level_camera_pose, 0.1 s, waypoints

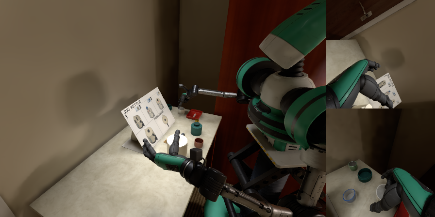R 118 612 1244, -49 87 5, 10 0 99, 56, tips 15 -2 125, 15 95 125, 6 44 74, -10 40 66, -22 39 59. L -14 360 469, -14 -14 98, 96 -27 10, 96, tips 15 12 123, 21 -106 124, 4 -106 125, -13 -107 122, -28 -104 102. Base. Camera 705, -1 46 89, 100 2 0
R530653561451587505510500599056t500500500i500500500m500500500r500500500l500500500 L497590367486486598596473510096t500500500i500500500m500500500r500500500l500500500 B500500500

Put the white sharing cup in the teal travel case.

R531654564453588505511500599056t500501500m499500500l501499500
